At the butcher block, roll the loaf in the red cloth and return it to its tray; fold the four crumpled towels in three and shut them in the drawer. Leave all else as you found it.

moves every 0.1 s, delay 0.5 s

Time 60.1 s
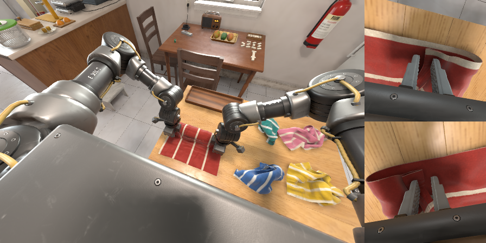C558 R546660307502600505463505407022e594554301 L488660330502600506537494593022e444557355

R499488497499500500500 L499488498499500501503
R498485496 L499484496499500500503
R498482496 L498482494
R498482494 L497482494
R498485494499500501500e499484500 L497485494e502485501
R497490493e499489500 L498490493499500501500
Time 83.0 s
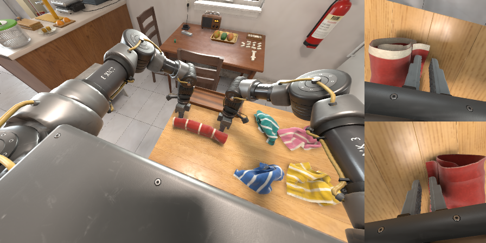C558 R556659331488595471465469412015e585556304 L498659354488595472536530588015e461555353

R501497502502500499500 L501497503501500499500
R502494504503500499500 L502493504503500499500
R502489506503500499500 L503489506504500498500
R502485507504500499500 L503485507504500498500
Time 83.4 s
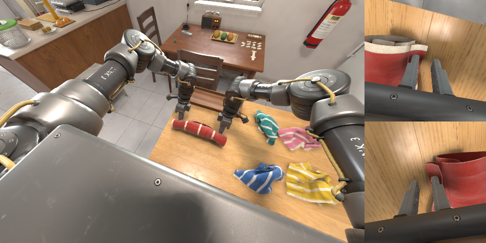C558 R556659331488595471465469412022e585556304 L498659354488595472536530588022e461555353

R502482507504500498500 L502482507503500498500
R503481506504500498504 L502480506504500499504
R503480506503500498500 L502479505504500499500
R503479504504500499505 L502481503504500499511
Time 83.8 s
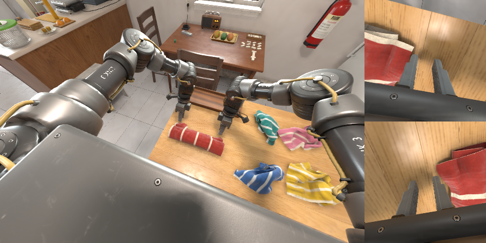C558 R556659332489596473465471411026e586555303 L498658355489596473536529589026e461554353

R504480501505500498500 L504483500504500498500
R509480498506500498503 L506484497505500498509
R515480495507500497500 L511483492506500498500
R522479492507500497503 L514483488506500498509
